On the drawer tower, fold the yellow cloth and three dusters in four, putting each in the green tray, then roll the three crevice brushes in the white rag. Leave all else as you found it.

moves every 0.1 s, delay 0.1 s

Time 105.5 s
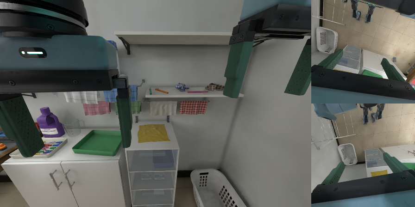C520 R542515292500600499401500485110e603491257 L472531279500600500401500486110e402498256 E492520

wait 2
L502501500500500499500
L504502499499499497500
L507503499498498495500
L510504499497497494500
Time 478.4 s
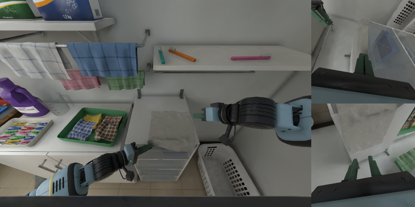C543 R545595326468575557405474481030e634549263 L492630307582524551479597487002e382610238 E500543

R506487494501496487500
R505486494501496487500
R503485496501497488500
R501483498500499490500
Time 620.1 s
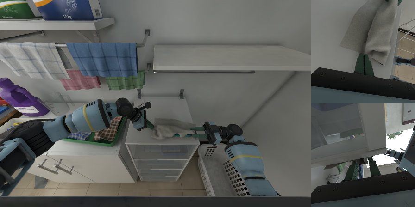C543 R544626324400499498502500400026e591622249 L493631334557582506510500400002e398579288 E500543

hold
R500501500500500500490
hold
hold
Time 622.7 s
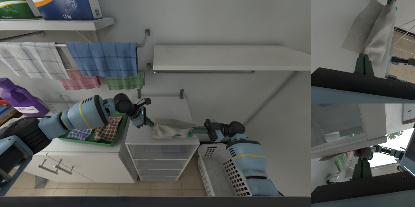C543 R544620325400500499501500400002e592621249 L493623333557582506510501400002e397577288 E500543

R500496500 L499494499499500500500
R500497500 L500497499
hold
R500500500
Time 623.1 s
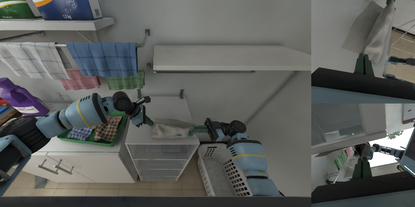C543 R544619325400500499501500400002e592621249 L492621333557582505510500400002e396575288 E500543

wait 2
R500500499501500500500 L500498499501500499500
R500500498502500500500 L500496497502501499500
R500499497504500500500 L500493495502502498500
R501499496505500500500 L499492494502502498500
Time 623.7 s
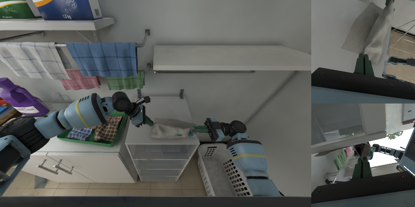C543 R544618324400500499501501400002e592621249 L492620332557582506509501400002e395575288 E500543

R501499495506500500500 L499492493503502497500
R501499495506500500500 L499492492503502497500
R500499495506500500500 L500492491503502497500
R501499494506500501500 L500492492504502497500
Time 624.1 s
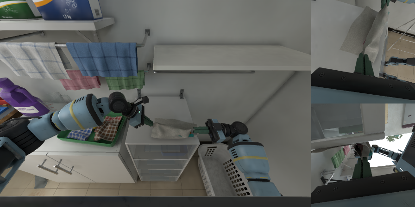C543 R545618323400501499501510400002e592622247 L492617329561579508506505400002e392575286 E500543

R501500494507500501500 L500494491504502497500
R501500494508500500500 L499494491504502497500
R500500494508500500500 L499495490505503497500
R501500493509500500500 L500496489505503497500e491498494
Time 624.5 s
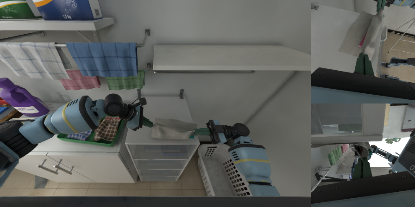C543 R545618320400500499501520402002e592623244 L492614325564576511504511401002e389576283 E500543

R501501493509500500500 L500496489505503498500
R501501493509500500500 L500496489506503498500
R501501494508500500500 L499497489505503497500
R501501494508500500500 L499498489504503497500
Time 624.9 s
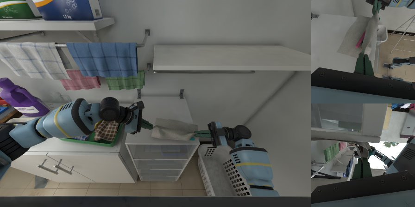C543 R545618317400500499501533406002e591624242 L492612321568572514500519402002e385575281 E500543

R501501495506500500500 L500499492504502498500
R501501496504500500500 L500500494503501499500
R501500498503500500500
hold
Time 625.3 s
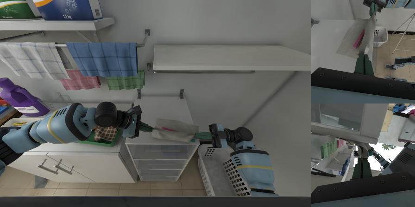C543 R546618315400500499501541409002e591625240 L492611317570569516498524403002e383576278 E500543

hold
hold
hold
R500500502498500500500 L500499501
R500500505496500500500 L500499502
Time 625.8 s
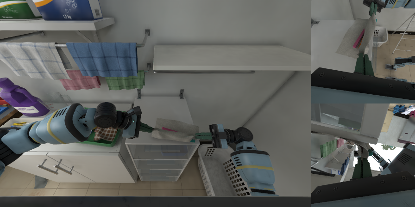C543 R546618315400500499501542409002e591625239 L492611317570569516498524403002e382576278 E500543

R500500508494500500500 L500500503499499500500
R499501510492500500500 L501501504
R499501512491500500500 L501500506499498501500
R499502512491500499500 L501500506498498501500
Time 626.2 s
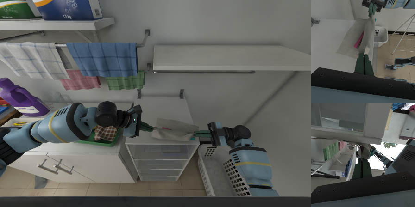C543 R545619318400500499501533405002e591624242 L492611318570570516499523403002e383576279 E500543

R499502511491500499500 L501500506
R499502511491500500500 L500501506499499500500
R498503511491500500500 L500501506498498500500
R498504510492500500500 L501501505497498500500
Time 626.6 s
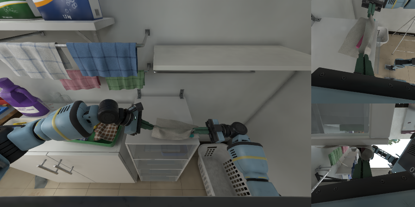C543 R545619323400500499501520402002e591622247 L493612321569570516501521402002e384576280 E500543

R499506509492500500500 L501501505498499501500
R499507509491500500500 L501502506498499501500
R498508509492500500500 L501502506498499500500
R498508508493500500500 L500502505498499500500
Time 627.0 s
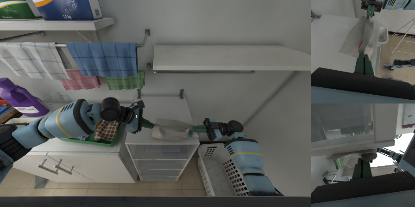C543 R544622327400500498502507400002e590621252 L493612323568572514503517402002e386576281 E500543

R499506506494500500500 L500501504498500500500
R500505504496500499500 L500501503
R500503502498500499500 L500501502499499500500
L500500500
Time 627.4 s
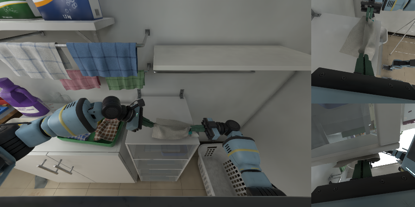C543 R544625330400500498502500400002e590620254 L493613325568572513503515401002e387576282 E500543

L500500500500500500500
hold
L500500500
hold
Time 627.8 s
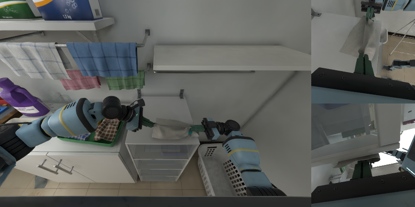C543 R544625330400501498502500400002e590620255 L493613325568572513503515401002e387577282 E500543

R500500500500500501518
hold
hold
R500500500
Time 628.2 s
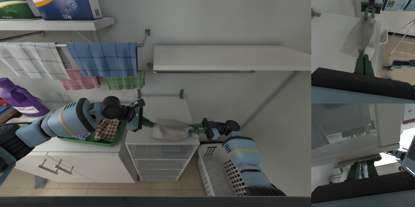C543 R544625330400500498502500400020e590620255 L493613325568572513503515401002e387577282 E500543

hold
hold
hold
hold
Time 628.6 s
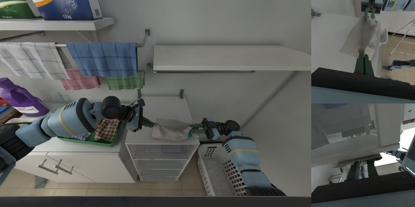C543 R544625330400500498502500400020e590620255 L493613325568572513503515401002e387577282 E500543

hold
hold
hold
hold
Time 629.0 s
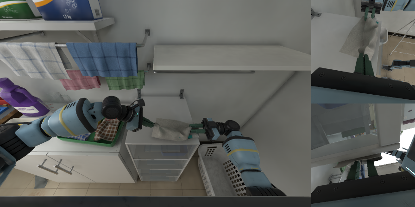C543 R544625330400500498502500400020e590620255 L493613325568572513503515401002e387577282 E500543

hold
hold
hold
hold
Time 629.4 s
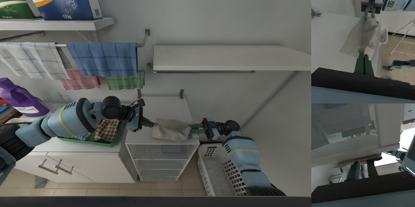C543 R544625330400500498502500400020e590620255 L493613325568572513503515401002e387577282 E500543

hold
hold
hold
hold
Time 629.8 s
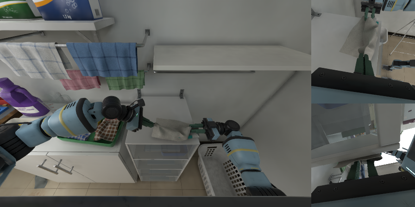C543 R544625330400500498502500400020e590620255 L493613325568572513503515401002e387577282 E500543

hold
hold
hold
hold
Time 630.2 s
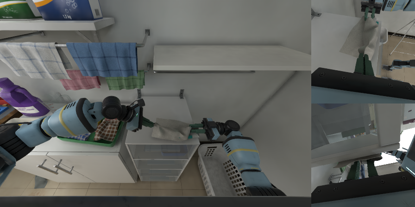C543 R544625330400500498502500400020e590620255 L493613325568572513503515401002e387577282 E500543

hold
hold
hold
hold
hold
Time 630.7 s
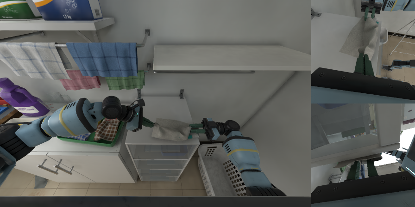C543 R544625330400500498502500400020e590620255 L493613325568572513503515401002e387577282 E500543

hold
hold
hold
hold
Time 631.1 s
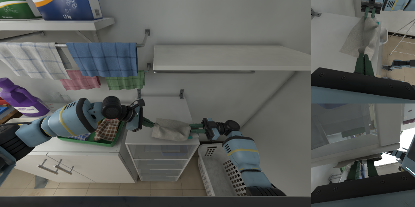C543 R544625330400500498502500400020e590620255 L493613325568572513503515401002e387577282 E500543

hold
R500500500500500500510
hold
hold
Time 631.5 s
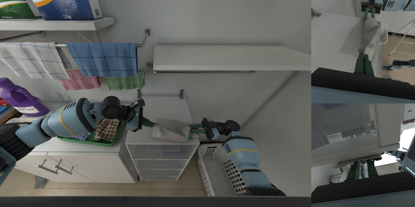C543 R544625330400500498502500400024e590620255 L493613325568572513503515401002e387577282 E500543

hold
hold
R502500500
R505499500
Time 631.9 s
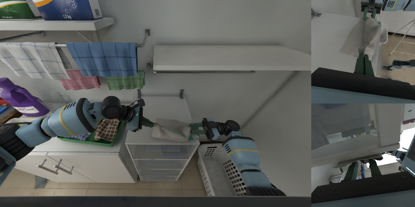C543 R544625330400500498502500400031e590620255 L493613325568572513503515401002e387577282 E500543

R511498500
R515498500
R519497500
R521497500
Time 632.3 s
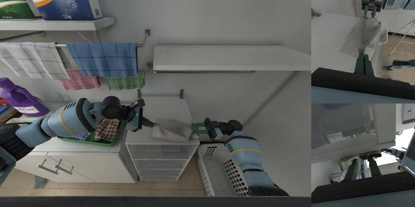C543 R548624330400500498502500400030e592619255 L493613325568572513503515401002e387577282 E500543

R515498500
hold
hold
hold
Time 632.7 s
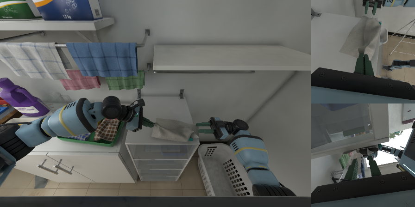C543 R554623330400500498502500400030e594617256 L493613325568572513503515401002e387577282 E500543

hold
R500497501500501497497
R500494502500502495495
R499491503499503492500
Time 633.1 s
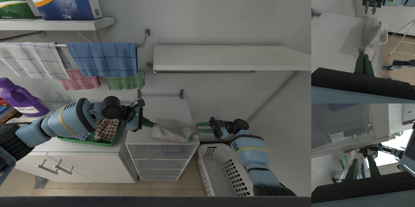C543 R554622330400503499501500400026e594617255 L493613325568572513503515401002e387577282 E500543

R498490504499504490496
R497488505499504489500
R496489506499504488497
R495491506500504488500
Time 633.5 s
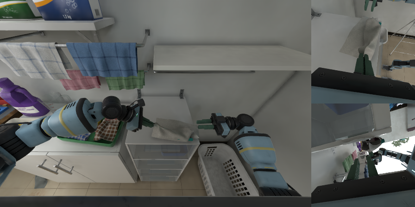C543 R552618332402517504495499400019e598617254 L493613325568572513503515401002e387577282 E500543

R494493506500504488496
R493495506499504487500
R493496507499505487500
R491499507499505488500
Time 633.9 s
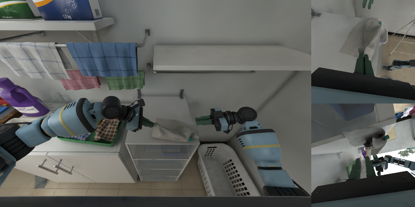C543 R550615335407536510489500401014e601614255 L493613325568572513503515401002e387577282 E500543

R489500508498505488500
R484502509497504488500
R479504510497504488500
R476506510497505488500 L500500500
